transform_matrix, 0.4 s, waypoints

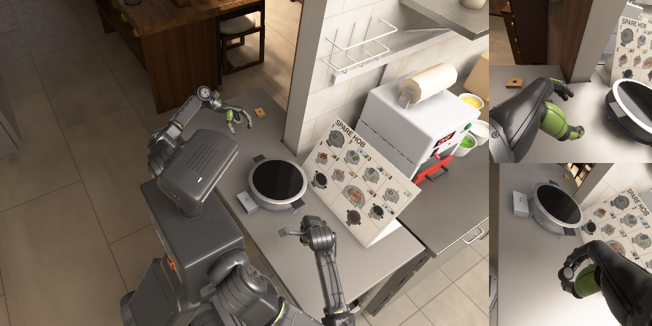R 371 -98 119, 1 1 -100, 63 78 1, 22, tips 14 27 124, 25 65 126, 6 64 125, -11 43 56, -22 41 51. L 460 471 111, 0 -74 -67, -100 -1 1, 62, tips 15 -8 125, 23 -85 125, 6 -86 125, -10 -40 66, -22 -40 59. Base. Camera -133 -484 1205, 35 54 -76, 85 -52 2
right matrix: -0.777 0.630 0.005 0.371 0.630 0.777 0.014 -0.098 0.005 0.014 -1.000 0.119; gripper: 0.022; thumb: 0.014 0.027 0.124; index: 0.025 0.065 0.126; middle: 0.006 0.064 0.125; ring: -0.011 0.043 0.056; little: -0.022 0.041 0.051
left matrix: 0.011 -1.000 -0.002 0.460 -0.674 -0.006 -0.739 0.471 0.739 0.009 -0.674 0.111; gripper: 0.062; thumb: 0.015 -0.008 0.125; index: 0.023 -0.085 0.125; middle: 0.006 -0.086 0.125; ring: -0.010 -0.040 0.066; little: -0.022 -0.040 0.059
base: 0.000 0.000 0.000

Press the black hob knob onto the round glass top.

right matrix: -0.875 0.484 -0.002 0.335 0.484 0.875 0.018 -0.001 0.010 0.014 -1.000 0.130; gripper: 0.007; thumb: 0.017 0.042 0.120; index: 0.023 0.055 0.123; middle: 0.006 0.058 0.123; ring: -0.011 0.044 0.055; little: -0.021 0.041 0.052
left matrix: 0.011 -1.000 -0.001 0.460 -0.674 -0.007 -0.739 0.472 0.739 0.009 -0.674 0.111; middle: 0.006 -0.085 0.125; little: -0.021 -0.040 0.059
